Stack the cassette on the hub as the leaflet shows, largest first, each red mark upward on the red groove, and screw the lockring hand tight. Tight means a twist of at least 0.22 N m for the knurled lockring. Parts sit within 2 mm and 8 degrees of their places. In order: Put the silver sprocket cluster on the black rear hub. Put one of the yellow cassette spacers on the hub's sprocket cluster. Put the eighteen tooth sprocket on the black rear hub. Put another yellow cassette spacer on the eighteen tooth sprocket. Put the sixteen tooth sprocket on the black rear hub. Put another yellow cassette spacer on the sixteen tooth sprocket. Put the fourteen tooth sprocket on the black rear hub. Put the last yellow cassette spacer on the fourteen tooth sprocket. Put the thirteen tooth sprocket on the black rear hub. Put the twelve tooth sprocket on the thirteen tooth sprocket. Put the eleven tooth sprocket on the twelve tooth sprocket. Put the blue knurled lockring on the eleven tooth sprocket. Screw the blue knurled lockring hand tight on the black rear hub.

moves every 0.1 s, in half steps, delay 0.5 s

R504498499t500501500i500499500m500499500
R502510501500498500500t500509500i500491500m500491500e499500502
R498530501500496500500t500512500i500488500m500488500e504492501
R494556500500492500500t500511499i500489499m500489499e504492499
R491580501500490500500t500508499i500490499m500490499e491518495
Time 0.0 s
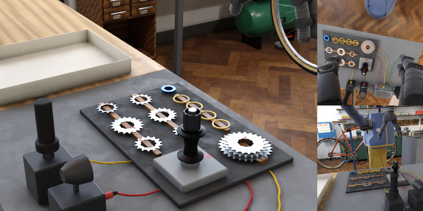C529 R555581485500600500563500422152t500408677i515590678m485590678e539488592

R491600501499486502500t500506500i500489500m500489500e477546493
R489614503498484501500t500506500i500488500m500488500e471560493
R489616503498486499500t500506500i500488500m500488500
R491610501498486499500t500507500i500488500m500488500
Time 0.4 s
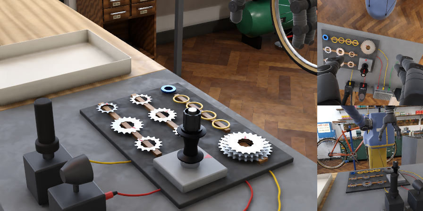C529 R554586485500600500564500423138t500419677i515579679m485579679e540486591

R496596501498486501500t500508500i500488500m500488500e478556489
R499582502498486501500t500509500i500488500m500488500
R502562501499488502500t500509500i500488500m500488500
R502544501499492502500t500509500i500495500m500495500
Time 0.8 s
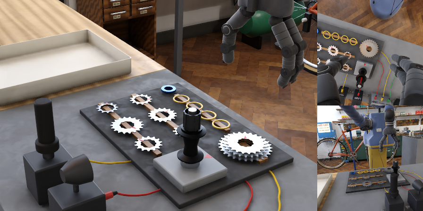C529 R551609485500600500572500431116t500427677i515566678m485566678e537493589

R502526501t500509500i500495500m500495500
R502508501t500510500
Rt500510500
Rt500502500i500496500m500496500
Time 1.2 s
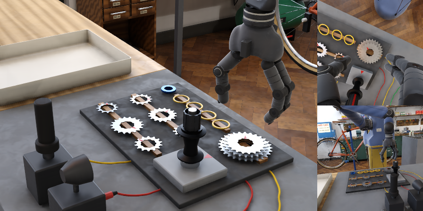C529 R549630485501600500579500439092t500437677i515551678m485551678e532505586

Rt500508499i500492499m500492499
Rt500503500i500498500m500498500
Rt500502500i500503500m500503500
R504496499
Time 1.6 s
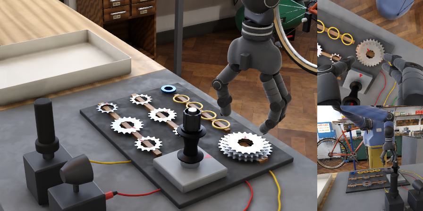C529 R549635486500600500580500441074t500449677i515545678m485545678e531509584

hold
R504496499
R504496499
hold
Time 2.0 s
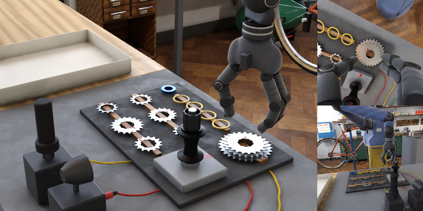C529 R549635485500600500580500441063t500455676i515541678m485541678e531509585

R502498499500496500500
R502504501500482500500
R502512501500464500500e499502496
R502514499500442500500e502496492
R502512499500426500500e503496490
R502512499500418500500e502496492
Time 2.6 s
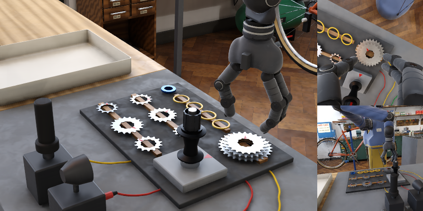C529 R550635485500600500580500441068t500454677i515544678m485544678e531509584

R502510499500418500500e504490493
R502512501500420500500e504492493
R502512501498424501500e504492493
R502512499498440499500e502496492
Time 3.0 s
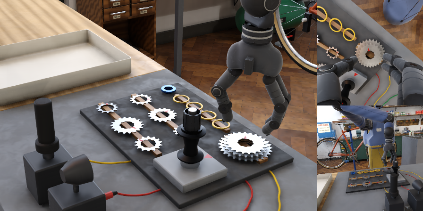C529 R549637485500600500593500465068t500454677i515544678m485544678e531508583

R502510499500462500500e500502494
R502506501500482500500e497510497
hold
hold
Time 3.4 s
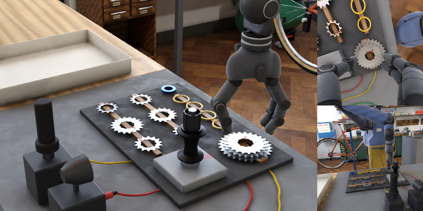C529 R549641485501600500597499526068t500454677i515544678m485544678e533506581

hold
R506514500
R511530499
R508526500
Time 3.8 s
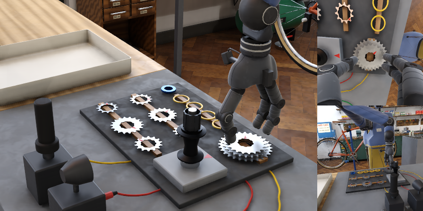C529 R549644485501600500583499556068t500454677i515544678m485544678e533505579

R502512499499500502500
R502508501
hold
Ri500499501
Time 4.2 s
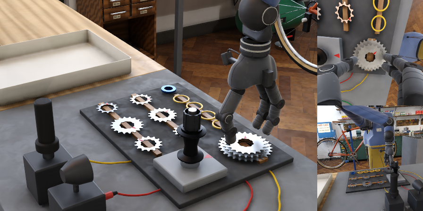C529 R549645485501600500583499556068t500454677i515544678m485544678e533506579

Rt500498501
R504506501t500503501i500500501m500496501
R504502501t500504500m500495500
R504500501t500505500m500495500
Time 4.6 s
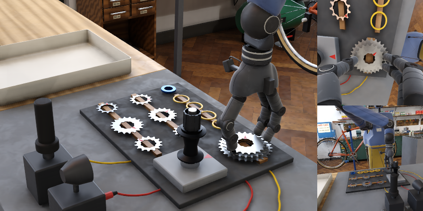C529 R550648485500600500583500556068t500455676i515545678m485545678e532508578

Rt500505500m500501500
R504500501t500505500m500501500
Rt500503500i500497500m500497500
Rt500504499i500495499m500495499
Rt500504499m500494499
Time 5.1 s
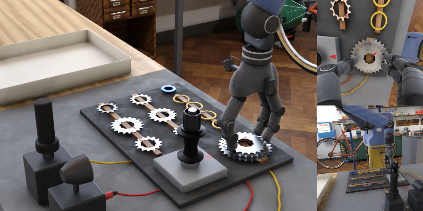C529 R550648485500600499583501556066t500456677i515546678m485543678e532508578

Rt500505499i500495499
Rt500506499m500495500
R504496501t500507499i500495500
R504494501t500508499m500495500
R502490501
R502480501t500509498i500494499m500493499
R504470499
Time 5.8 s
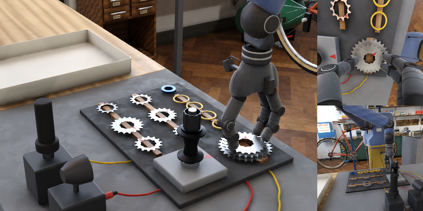C529 R550648485500600500583500556060t500459676i515543678m485540677e532508578

R504462499t500510498i500493499m500491498e506480506
R502458499e508476507
R502470499t500512497i500491498m500490498
hold
R502496501t500514497i500490498m500489498
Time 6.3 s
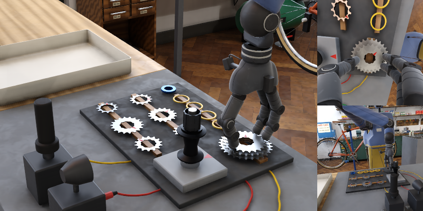C529 R550646485500600500583500556059t500460676i515542678m485541678e532508579

hold
R502492499t500515497i500489498m500487498
R502476499500506500500t500516496i500488498m500487497
R502454499500514500500
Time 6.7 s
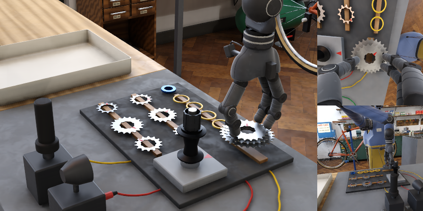C529 R550639485500600500583500556059t500460676i515542678m485541678e534503580

R501426498500524500500t500517496i500487498m500486497
R495402494502534501500e516458517
R485388487502540501500e521450513
R475382478500542500500e522454509
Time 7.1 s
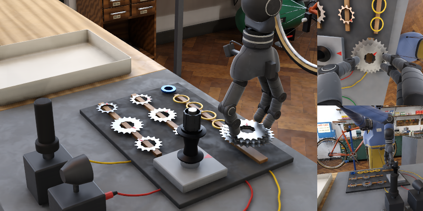C529 R550639485500600500583500556059t500460676i515542678m485541678e534503581

R459390471500544500500e520462496
R443404460502544501500e519470479
R427436446502542501500e513488456
R414468438502542501500e506508441
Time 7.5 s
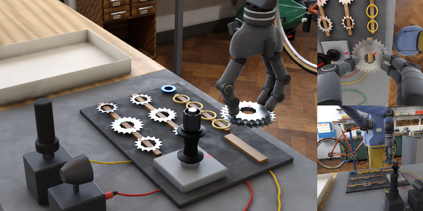C529 R549625485500600500592500540059t500460676i515542678m485540678e536496585

R415508443501540502500e497528436
R431538452499534502500e490544443
R453554469499524502500e488548459
R474554484499514504500e485544473
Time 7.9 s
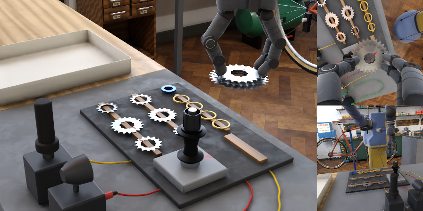C529 R540601478500600499600500508059t500460676i515542678m485540678e541487584

R492542493499506504500e488534486
R501530498e490524491
R504514499e495514496
hold
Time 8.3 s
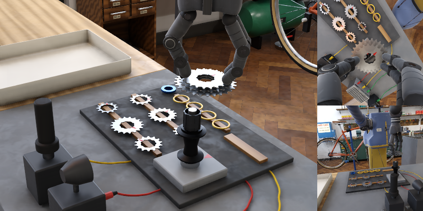C529 R522602466501600500598499478059t500460676i515542678m485540678e541491572

hold
hold
R502498501
R502500501
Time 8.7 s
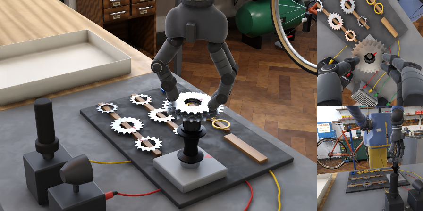C529 R518612464501600500596499472059t500460676i515542678m485540678e539498568

R502500499
R504500499
R504502499
R504502501
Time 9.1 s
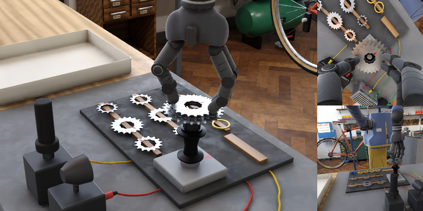C529 R518613464500600500596500472059t500460676i515542678m485540678e539498568

R502504501
hold
hold
R504502501
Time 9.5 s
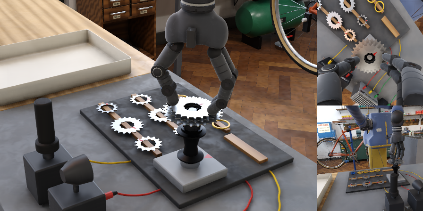C529 R518614464500600500596500472059t500460676i515542678m485540678e538499568

R503498503
hold
R504500501
hold
hold
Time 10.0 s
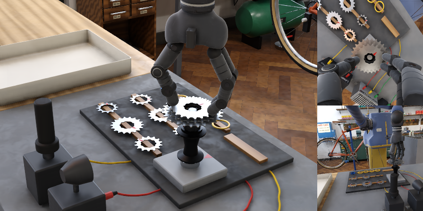C529 R518614464500600500596500472059t500460676i515542678m485540678e538499568

hold
R506498502500498500500
R506498502500496500500
R502498501
R502496501499502502500
R502496499499508502500
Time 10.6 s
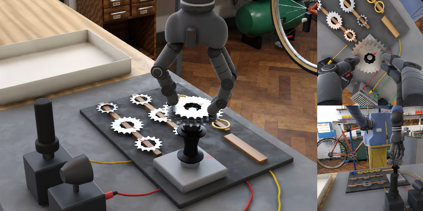C529 R518614464500600500596500472059t500460676i515542678m485540678e538499568

R502496499500510500500
hold
R504496499500500500500
R504496499500494500500
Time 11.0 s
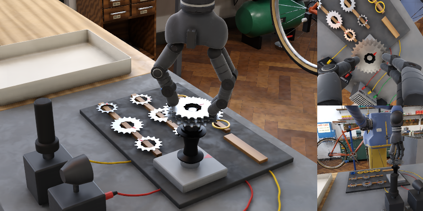C529 R518615464500600500596500473059t500460676i515542678m485540678e538499568

hold
hold
hold
R502506501
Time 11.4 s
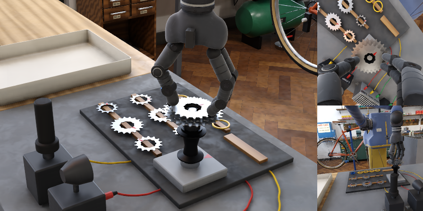C529 R518615464500600500595499469059t500460676i515542678m485540678e538499569

R502516501
R502522499
R504520499
R504518499
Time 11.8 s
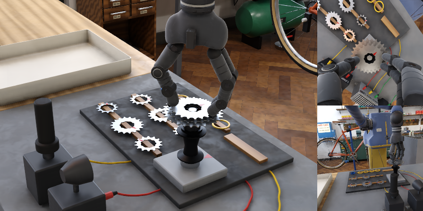C529 R518615464501600500596499471059t500460676i515542678m485540678e538499568

R504518501e497512489
R504512501
R502502499
hold
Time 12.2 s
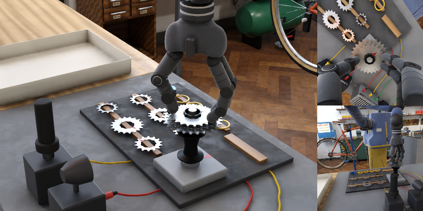C529 R518619464501600500596499471059t500460676i515542678m485540678e537502568

hold
R504500499t500514498i500491499m500489499
Rt500497504i500505503m500504503
Rt500474506i500527504m500527504
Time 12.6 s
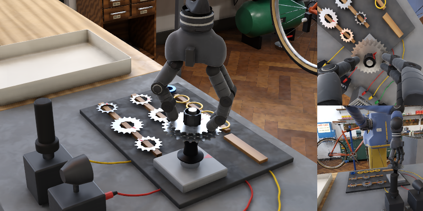C529 R518623464501600500596499471059t500460676i515542678m485540678e536503567

R502502501t500457502i500537502m500538502
Rt500454497i500539497m500540498
R502502501t500474495m500526496
Rt500488497i500513497m500515497
Rt500494498i500506498m500506498
Ri500503499
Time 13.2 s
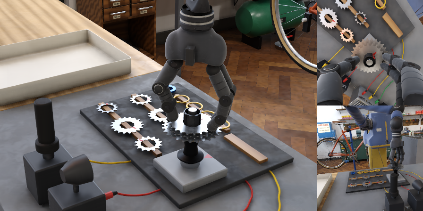C529 R518623464501600499596499471070t500456680i515549681m485547681e536503567

R504486499t500507499i500492499m500492499
R502466499t500511500i500488500m500489500
R509444513500498500500t500511500i500488500m500489500
R519430535502494501500t500509500i500489500m500490500
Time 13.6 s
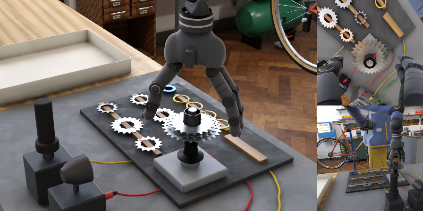C529 R518624464501600500596499471152t500411678i515588679m485588679e536504567

R533444564502484501500t500507500i500489500m500490500e504462562
R545478593500472500500t500506499i500489500m500490499e494476588
R551514608500460500500t500506499i500488500m500490499e487496596
R551540608501454498500t500507500i500488500m500489500e485510591
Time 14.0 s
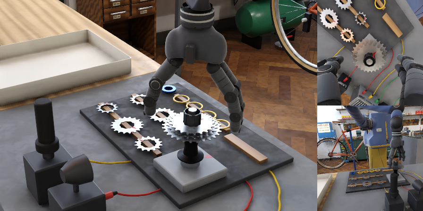C529 R518620464501600499596499471143t500416677i515581678m485582679e537502568

R547560598502452499500t500508500i500488500m500488500e485522577
R545576587502452499500t500508500i500488500m500488500e483534564
R540588573501452498500t500509500i500488498m500488500e478548550
R531596557501452498500t500509500i500488492m500488495e469576541
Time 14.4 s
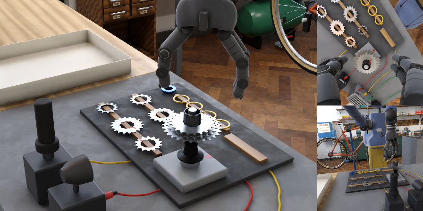C529 R524610477500600499599500483120t500426677i515568678m485569678e537494583

R520590537501456498500t500509500i500488487m500488490e472578523
R512580522500462500500t500509500i500488485m500487483
R507560511500474500500t500509498i500496492m500490487e485546500
R507540504500488500500t500511492i500497495m500496493e484554504
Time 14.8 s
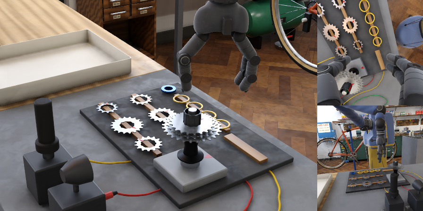C529 R534623499499600500598501519097t500435677i515553678m485555678e534498601

R506522502500496500500t500512487m500498498e487548509
R502508501t500512486i500500499m500501499e493528504
Rt500508497i500497498m500497498
Rt500497503i500500499m500499500
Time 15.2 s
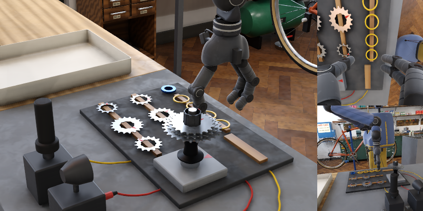C529 R538644508500600500586500551069t500446677i515536665m485538668e529511606

Rt500499499m500500501
R502506499t500502495i500499500m500499500
R504520501t500507496i500495499m500496499
R504526501t500502497i500500501m500501500
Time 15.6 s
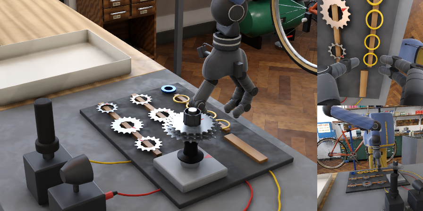C529 R538650509501600500583499556049t500462664i515533661m485533660e527519606

R502518499t500500498
R502508499i500503501
Rm500501500
hold
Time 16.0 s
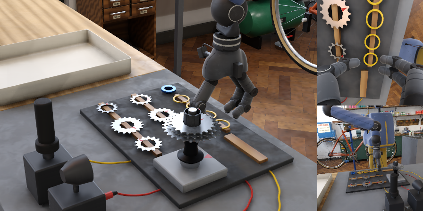C529 R538651509501600500583500556047t500463662i515533660m485533660e526519606

hold
hold
Rt500510500i500491500m500492500
Rt500512500i500488500m500488500
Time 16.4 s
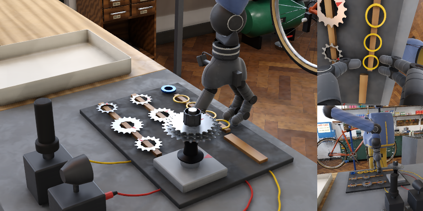C529 R538655509501600500583499556044t500466659i515532660m485533660e526522605

Rt500504500i500496500m500496501
Rt500500499i500500499m500501500
Rt500501497i500500498m500501498
Rt500502498
Rt500502499i500498499m500498499
